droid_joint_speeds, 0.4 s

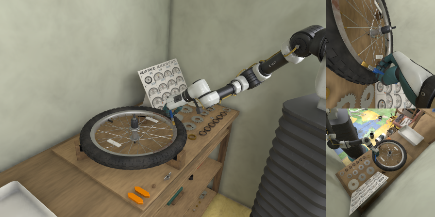R joints -15 47 102 -1 -65 29, 358 -562 921, -17 -51 -84, 95 -30 0, 8, tips 15 35 124, 24 58 125, 7 59 126, -10 43 56, -22 42 51. Torso joints 444. Base. Camera 918 328 1477, -44 -77 -45, -88 48 4

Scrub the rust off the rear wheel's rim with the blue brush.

[-0.48, 0.76, -0.26, 0.43, 0.97, 0.16, 1.00, 0.000, 0.000, 0.000, 0.000, 0.000, 0.000, 0.000, 0.000, 0.000, 0.000, 0.000, 0.000, 0.000, 0.000, 0.000, 0.000, 0.000, 0.000, 0.000]
